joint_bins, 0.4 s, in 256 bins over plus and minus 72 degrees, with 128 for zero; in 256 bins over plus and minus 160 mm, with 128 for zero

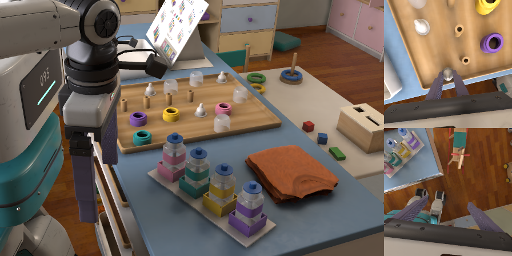R joints -12 134 45 123 -40 85 -126, 302 -218 323, 0 0 -100, 0 -100 0, 128. L joints 62 128 -96 111 -83 57 -2, 126 605 34, 0 0 -100, 32 -95 0, 30. Torso joints 298. Base. Camera 452 -757 760, -2 85 -52, 100 6 5

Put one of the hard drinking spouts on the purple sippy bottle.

128 128 128 128 128 128 128 255 124 129 151 143 130 144 146 40 128 128 128 128
